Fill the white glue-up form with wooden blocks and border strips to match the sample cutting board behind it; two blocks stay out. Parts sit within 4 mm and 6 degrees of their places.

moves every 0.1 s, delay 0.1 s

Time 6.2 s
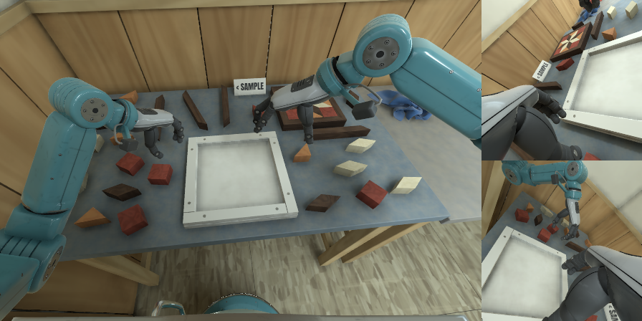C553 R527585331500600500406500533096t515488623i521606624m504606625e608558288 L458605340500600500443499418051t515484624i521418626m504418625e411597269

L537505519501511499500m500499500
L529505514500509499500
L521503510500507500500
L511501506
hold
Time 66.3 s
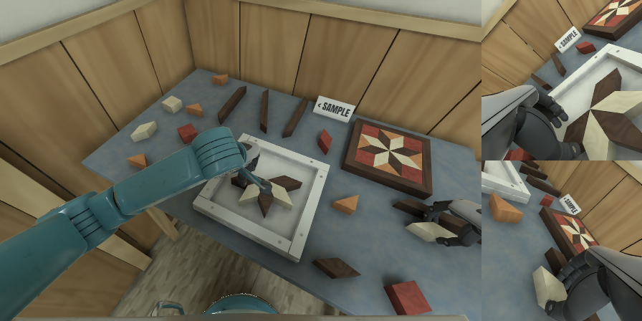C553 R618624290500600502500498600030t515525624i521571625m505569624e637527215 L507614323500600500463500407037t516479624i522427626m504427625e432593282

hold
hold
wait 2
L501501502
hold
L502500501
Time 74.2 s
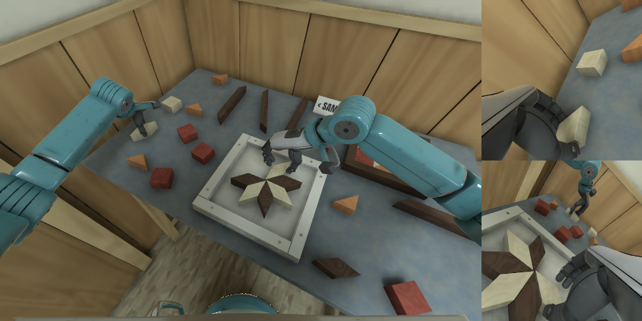C553 R529615330500600499415501553039t515519624i521574625m504573625e606581277 L420624376500600500545500411033t515479624i521429625m504433625e410581284

Lt501486497
Lt501486497i499510498m500504499
hold
Li499511498m500504499
R500499500t500498500i500502500m500503500 L500499500t502486497
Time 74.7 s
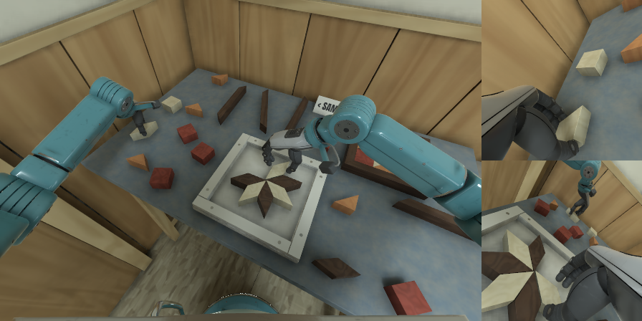C553 R529615330500600499415501553039t515519624i521574625m504574625e606581277 L420624376500600500545500411030t515476624i521430626m504433625e410581284

R501494496500497500500t500492500i500508500m500508500 L500490500t502485497i499511497
R503488492501494500500m500508500 L500479499
R507488485501490500500 L503467498500501500500t502484496
R509492479500486501500 L508461496500504500500i500512497m501504499
R511497475499483501500 L519467492500510500500
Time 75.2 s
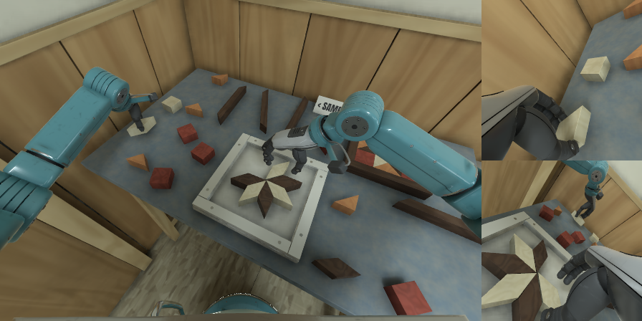C553 R531611327500600500411500546054t515512624i521581626m504582625e609579276 L421616375500600500544500410029t515476624i521430625m504433625e408579284

R512499473499482500500 L529480487500516500500
R512500472500481500500 L534491484499519500500
R511500472500481500500 L534497483499519500500
R511500472499481500500 L534500484500519500500e496503495
R511500473499481500500 L534500484500519500500
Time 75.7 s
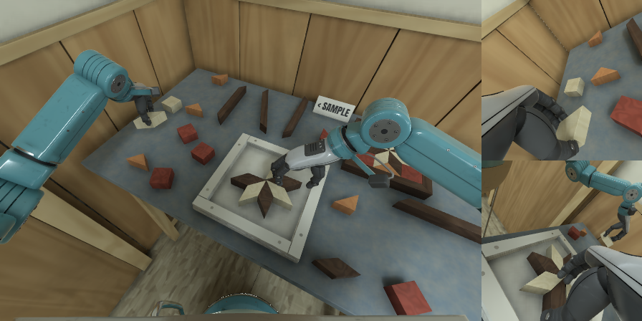C553 R537610313500600500401500514055t515512624i521582625m504582625e616576270 L435606369500600500518500402029t515476624i522430626m504433625e406579283

R512500473500481500500 L535500484499519500500
R512500472500481500500 L535500484499519499500
R512500472499481500500 L535500484500519499500
R511500472499481500500 L535500483500518499500
R512500472500481500500 L535500483500518500500
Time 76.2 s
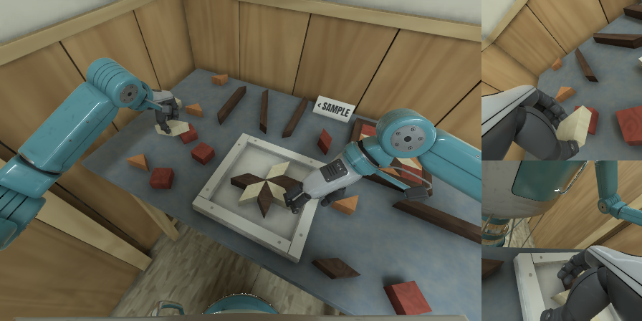C553 R543610298499600500402499479055t515512624i521582625m504582625e622573264 L454606360500600500483500401029t515476624i522430626m504433625e406580282

R512500472500482500500 L534500484500519500500
R512500473499482499500 L534500484499519500500
R511500473499481499500 L535499484499519499500
R511501472500481500500 L534499484500519499500
R511503472500481500500 L534500484500519500500
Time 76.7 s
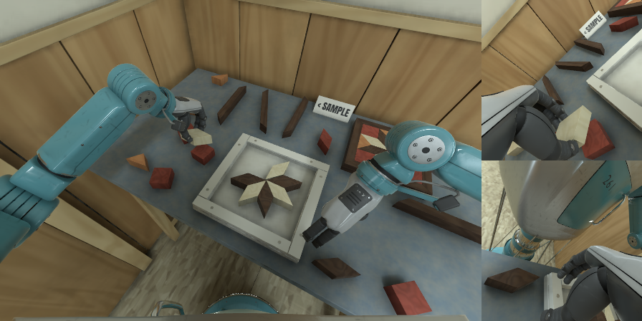C553 R549610283500600500415500447055t515512624i521582625m504582625e626571260 L472606351500600500451500413029t515476624i522430626m504433625e411582283

R511509474499483500500 L535500484500519500500
R509515478499485500500 L535500484500518500500
R506519485500490500500 L534500484500518500500
R503518492500494500500 L534500484499519499500
R502512497 L535500484499519499500
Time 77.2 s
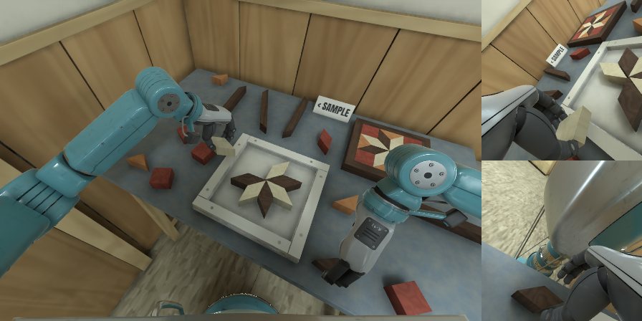C553 R554615271500600500434499425055t515512624i521582625m504582625e627570256 L491606343499600500424500435029t515476624i522430626m504433625e418582287

L534501484500518500500
L531502485500517500500
L528504487500515500500t503484496i498512497
L521507490500512500500
L514509493500508499500
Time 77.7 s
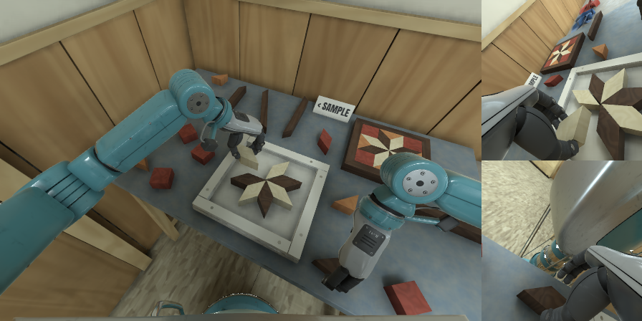C553 R554618270500600499435499424055t515512624i521582625m504582625e627571255 L508607335500600500407500463029t515476624i522430626m504433625e428582291

L507506496500504499500
L502502499
hold
hold
L498502501500496500500
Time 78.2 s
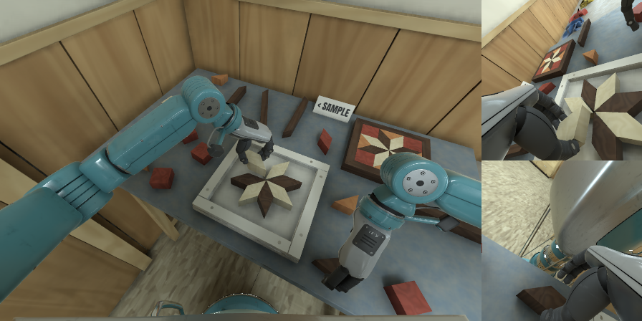C553 R554618270500600499435499424055t515512624i521582625m504582625e627571255 L512610333500600500405500470029t516476624i521430625m504433625e431583291

L497504501500493500500
L498508501500494500500
L500512500
L500514500
L500514500
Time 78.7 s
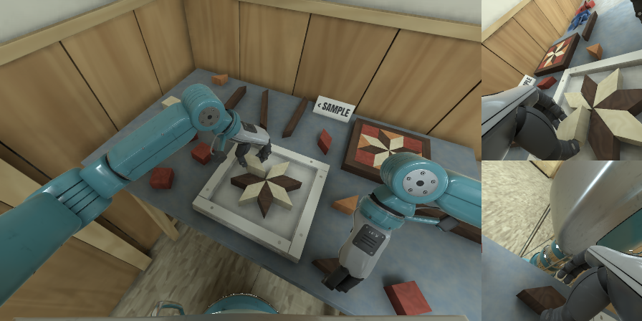C553 R554618270500600499435499424055t515512624i521582625m504582625e627571255 L511614333500600500407500463029t516476624i521430625m504433625e430585289

L500513500
L500511499t501484496i500512497
L501507498
L502504497
L502502497
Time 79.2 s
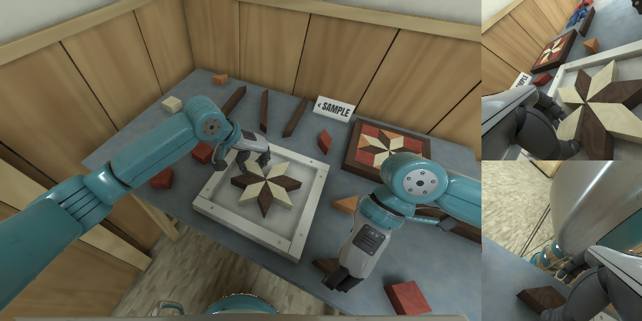C553 R554618270500600499435499424055t515512624i521582625m504582625e627571255 L511619333500600500407500463029t516476624i521430626m504433625e430587287

L502501497
L501501498
hold
hold
R500508500t500507500i500495500m500495500 L500501500t500492498i500506498m500502499
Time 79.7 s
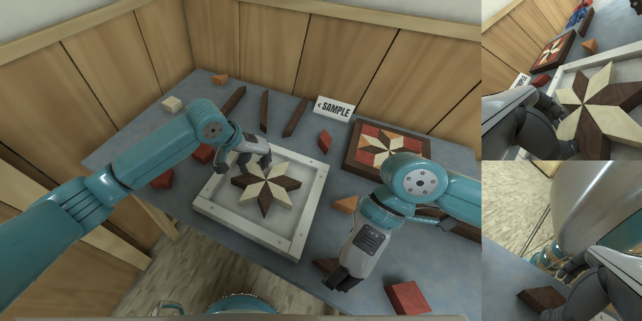C553 R554618270500600499435499424055t515512624i521582625m504582625e627571255 L512620332500600500407500463029t516476624i521430626m504433625e430588287

R500516500 Lt501500500i500501500m500501500
R500516499500501500500i500495500m500495500 Lt500501500i500499500m500499500
R500511499t500504500i500495500m500495500 Lt500501500i500498500m500498500
R500505500t500504500i500495500m500495500 Lt500501500i500498500m500497500
Ri500495500m500495500 L500499500t500502500i500497500m500497500
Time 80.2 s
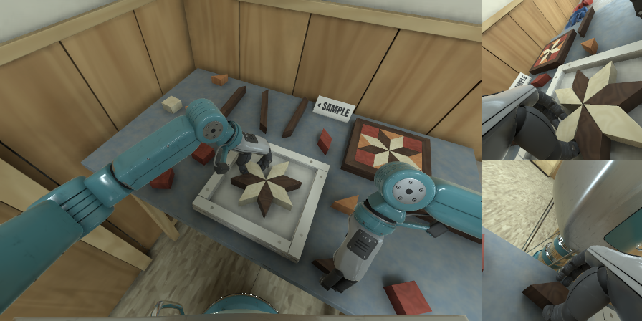C553 R554625270500600499435499424041t515519624i521575626m504575625e627573254 L512620332500600500407500463033t516478624i522428625m504432625e430588287

R500500500t500504500i500495500m500495500 L500490500t500508500i500492500m500490500
Rt500504500i500494500m500495500 L497481501m500490500
Rt501500500i500494500m500495500 L485478502500496501500
Rt501504499i500498499m500499499 L471479504500492501500t500502500i499499500
Rt501511498i500495499m500498499 L458486506500488500500e467494494
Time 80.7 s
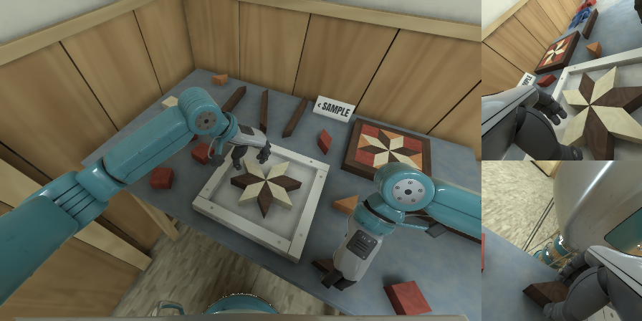C553 R554625270500600499435499424034t515520625i521569626m504569626e627573254 L508613332500600500409500459050t515486624i522420625m504421625e428586288

Rt501518496i500493498m500497499 L451493507500486500500
Ri500491497 L448498507499485500500
Rt501516496i500489497m500494498 L448499507499486500500
Rm500493498 L448500507500486500500
R500499500 L447500508500485500500
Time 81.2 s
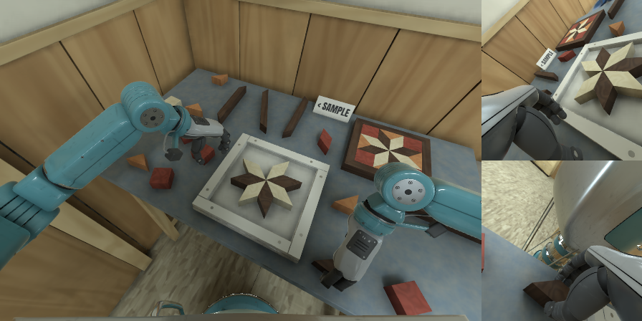C553 R554625270500600499434499424031t515523624i521569625m504570625e627573254 L481610336500600500422500438051t515486625i521421625m504420625e410584281

R500490500 L447500507500485500500
R500478501 L448500507500485500500
R498467504500502500500 L448500508500485501500
R496461509500504500500 L447501508500485501500
R490468519500510500500 L447502507500486500500
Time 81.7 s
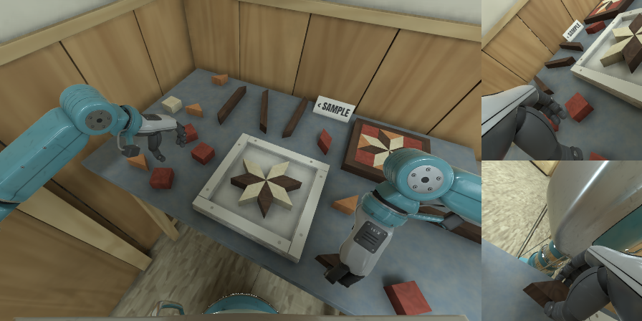C553 R554614271500600500433500426031t515523624i521569625m504570625e628571255 L453610340500600500442500419051t515486625i521421625m504420625e394581270

R484480529500516500500 L449504507500486500500
R482491535499519500500 L455510507500487500500
R482497536499519500500 L463515505500489501500
R482499536500519500500e488504517 L476518503500493501500
R482500536501519500500 L487517502
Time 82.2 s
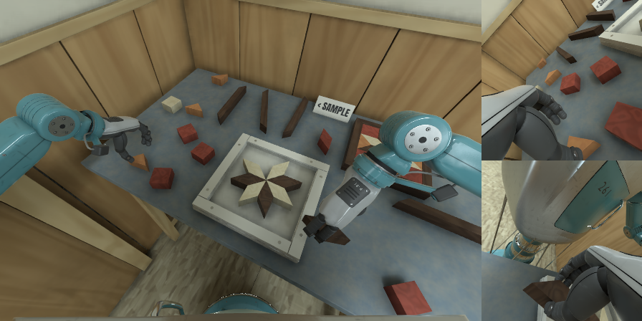C553 R545606287500600499414499449031t515523624i521569625m504570625e623572264 L430614343500600500462500408051t515486625i521421625m504420625e384577260

R483501535501520500500 L495511501500499500500
R483500535501520500500
R482500535501519500500
R482500535500519500500
R482500535500519500500
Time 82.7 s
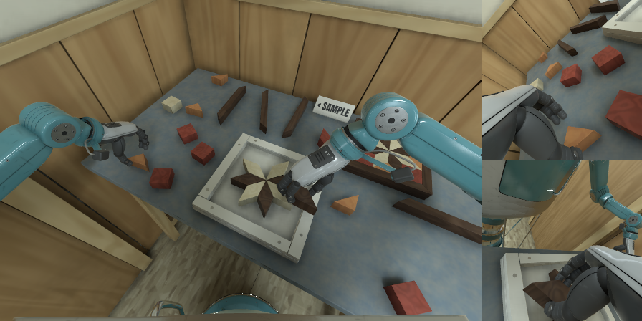C553 R536607306500600499402500482031t515523624i521569625m504570625e615574272 L428618343500600500464500407051t515486625i521421625m504420625e384578258

R482500536501519500500
R482500535501519500500
R482500535501519500500
R482501535501520500500
R482501535501519500500
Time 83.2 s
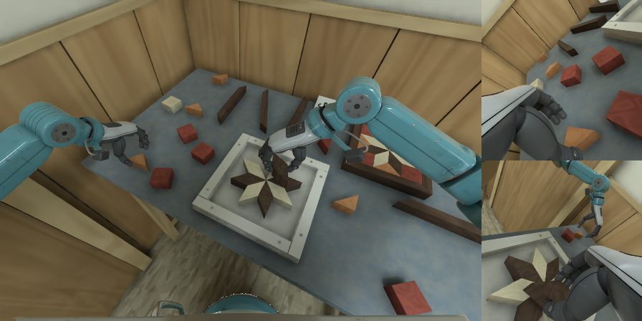C553 R526607325500600499402500518031t515523624i521569625m504570625e606576281 L428618343500600500464500407051t515486625i521421625m504420625e384578258

R483502532501518500500
R486504529501516500500
R489508522501512500500
R493509515501508500500
R496507507
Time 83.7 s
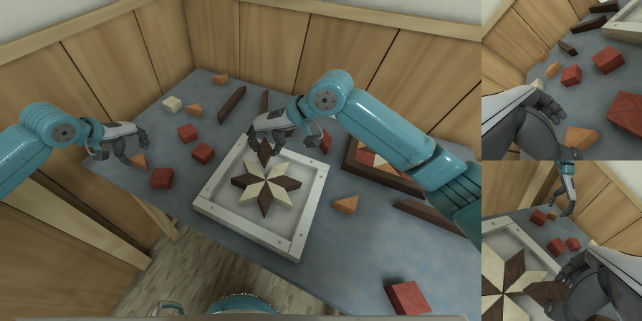C553 R519609340500600499410500544031t515523624i521569625m504570625e595577287 L428618343500600500464500407051t515486625i521421625m504420625e384578258

R499503502
hold
hold
R502502500500501500500
R503504501
R503507501
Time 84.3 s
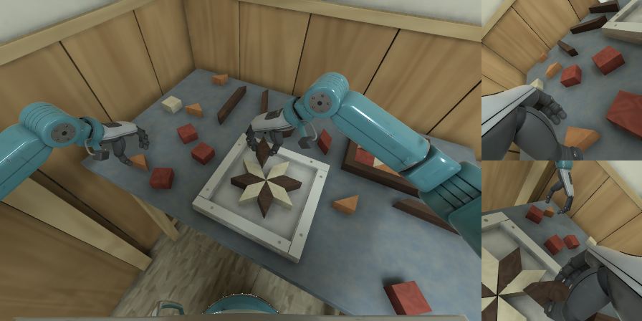C553 R519611341500600500411500546031t515523624i521569625m504570625e594578287 L428618343500600500464500407051t515486625i521421625m504420625e384578258

R501511500t500516497m501494498
R500514499
R500514500
R500513500
R500511500
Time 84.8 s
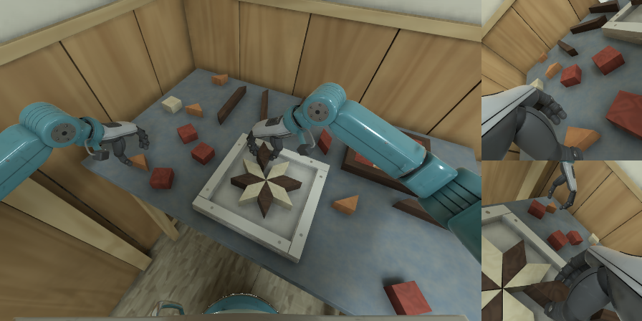C553 R519616341500600499412500547031t515523625i522569625m505570625e594581286 L428618343500600500464500407051t515486625i521421625m504420625e384578258

R500507500
R500505500
hold
hold
hold
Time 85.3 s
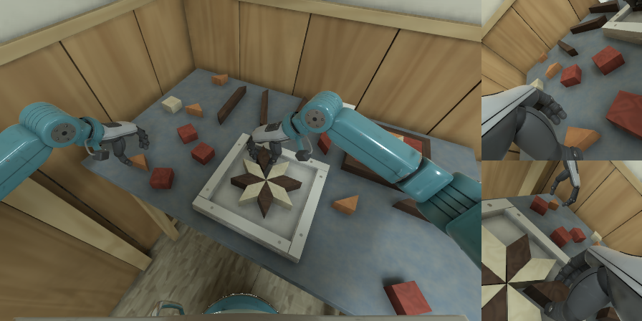C553 R519620341500600500412500547031t514523625i522569625m505570625e594582285 L428618343500600500464500407051t515486625i521421625m504420625e384578258

R500500500t501509498i499495499m500497499 L501508500t500494500i500505500m500505500
Rt500501500i500499500m500499500 L501516500
Rt500499500i500501500m500501500 L501516500t500494500i500505500m500505500
Rt500499500i500502500m500502500 L500511500t500496500i500505500m500505500
Rt500498500i500502500m500503500 L500506500t500496500i500506500m500505500
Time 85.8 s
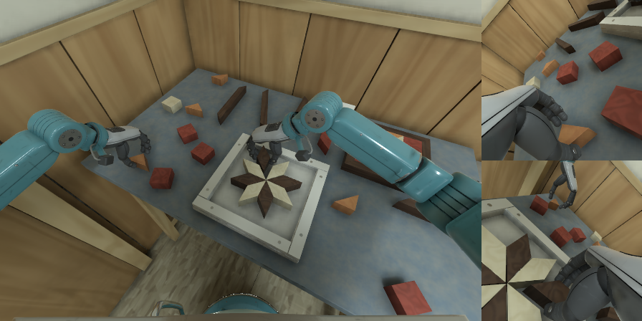C553 R519620341500600500412500547034t514521625i521570625m505570625e594582285 L428623343500600500463500407041t515481625i521425626m504425625e385579258

R500499500t500498500i500503500m500503500 L500502500t500496500i500506500m500505500
R500492500t500493500i500507500m500506500 Lt500496500i500506500m500505500
R500486501t500495500 Lt500495500i500506500m500505500
R500486506501496500500 Lt499495500i500506500m500505500
R501490512501491500500 Lt500497499i500502499m500501499
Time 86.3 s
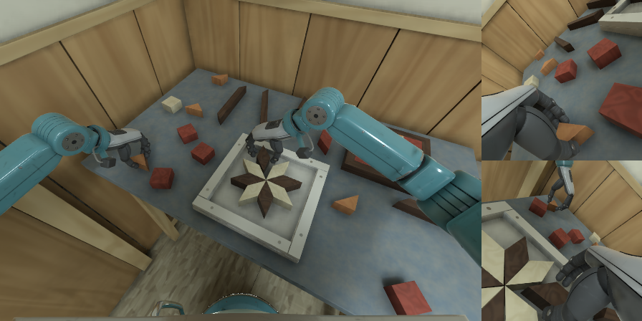C553 R519618341500600500412500547044t514517625i521575625m505576625e594581285 L428624343500600500463500407029t516476625i521433626m504432625e385580258

R501496515500489500500t501500500 Lt500492498i500504498m500502499
R501499516500489500500 Lt501487496i500506497m500503498
R501500513500491500500 Lt501486497i500508498m500504499
R501499509500494500500 Lt501487497m500505498
R500500505500497500500
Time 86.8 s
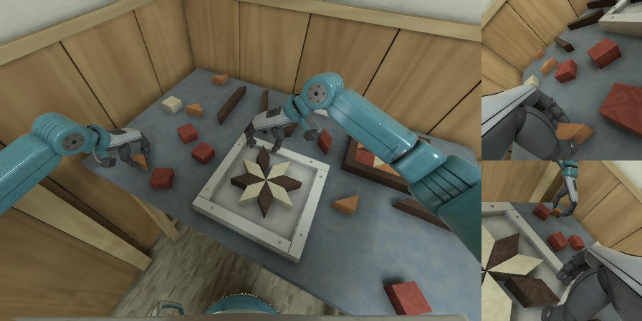C553 R520615348500600500405500531048t515515625i521578625m505578625e590577290 L428624343500600500464500407025t516474624i521435625m504432625e385580258

Li499508498m501506498
hold
hold
R502501499t500506500i500494500m499494500
R503502500t500512500i500489500m499489500
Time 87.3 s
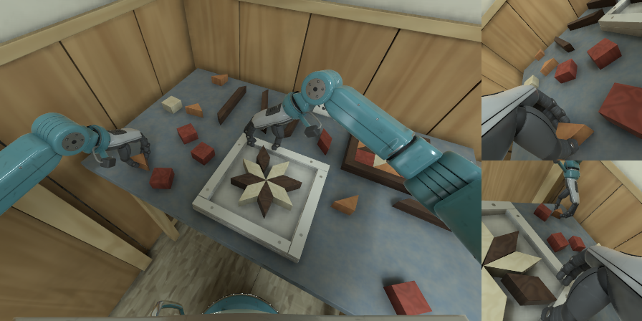C553 R520615349500600500404500528048t515515625i521578625m505578625e588576291 L428624343500600500463500407025t516474624i521436625m504432625e385580258

R502503500t500509500i500491500m500491500
R501504500t500505499i500497499m500498499
R500505500t500501500i500498500m500498500
R500506500t500501500i500499500m500499500
R500507500t500505499i500496500m500497500
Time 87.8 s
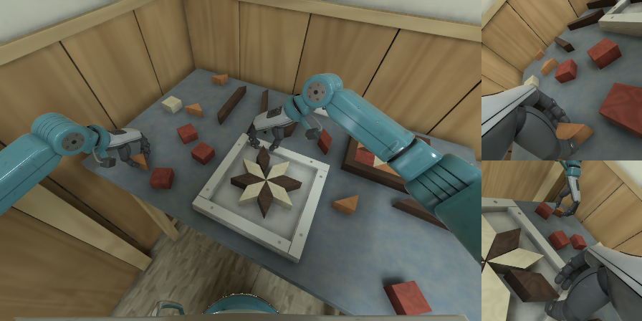C553 R520616349500600500404500528029t515525624i521569625m504569625e589577291 L428624343500600500463500407025t516474624i521436625m504432625e385580258

R500507500t500502500i500499500
R500506498t500503500i500499500
R499504497t500506499i500496499m500498499
R500502496t500501500i500499500m500499500
R500501496t500505499i500497500m500498500
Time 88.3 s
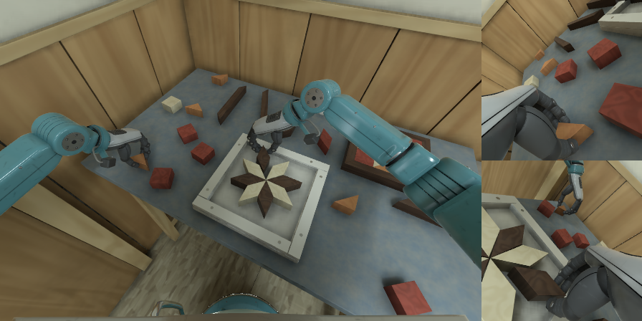C553 R520620348500600500404500528019t515530624i521564625m504566625e589579290 L428624343500600500463500407025t516474624i521436625m504432625e385580258

R500500496t500497501i500501501m500500501
R500500497
R500500495i500501500
R501500493
R502500492
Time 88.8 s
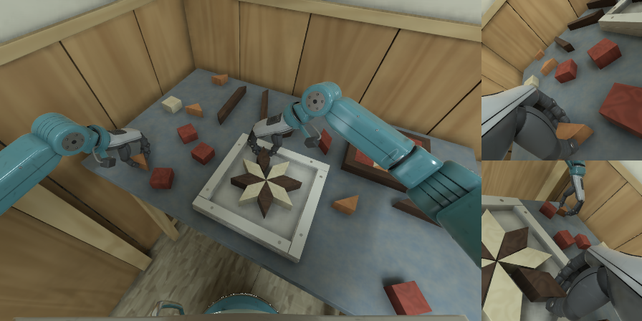C553 R520620346500600500404500528022t515528625i521565625m504565626e590579289 L428624343500600500463500407025t516474624i521436625m504432625e385580257

R503500491
R502500491
R502500492
R502500494
R501500495
